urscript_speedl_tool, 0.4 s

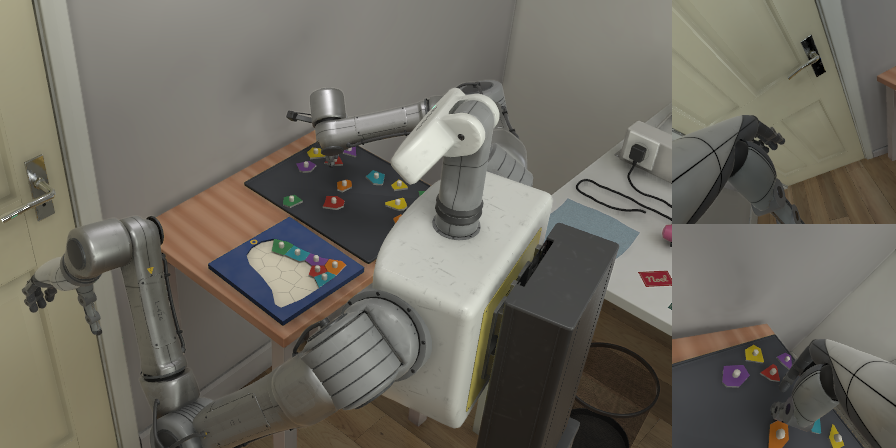R 33 1277 1823, -1 100 -1, 32 1 95, 8, tips 16 33 134, 17 68 135, 7 47 80, -11 44 71. L -417 1117 1118, 0 100 0, 86 0 -51, 104, tips 9 10 133, 25 -112 135, 6 -113 135, -11 -113 131. Base. Camera 1341, 2 63 78, 100 -3 0

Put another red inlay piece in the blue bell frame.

speedl(in_tool([0.038, 0.130, 0.033, -0.01, 0.01, 0.48]), a=5) # right
rq_move(234) # right
set_thumb([0.000, 0.000, 0.000]) # right
set_index([0.000, 0.000, 0.000]) # right
set_middle([0.000, 0.000, 0.000]) # right
set_ring([0.000, 0.000, 0.000]) # right
speedl(in_tool([-0.001, -0.001, 0.001, 0.00, 0.00, 0.00]), a=5) # left
rq_move(0) # left
set_thumb([0.000, 0.000, 0.000]) # left
set_index([0.000, 0.000, 0.000]) # left
set_middle([0.000, 0.000, 0.000]) # left
set_ring([0.000, 0.000, 0.000]) # left
set_base([0.000, 0.000, 0.000])
